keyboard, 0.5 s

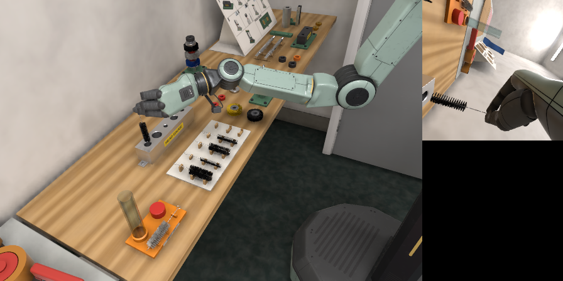R -228 493 704, -95 23 23, -28 -20 -94, 0, tips 19 50 149, 22 65 150, 8 54 76, -13 52 68. Base. Camera 684, -4 67 75, 100 7 0

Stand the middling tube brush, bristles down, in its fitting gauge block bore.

> d1 f7 w1 i1 e1 j1
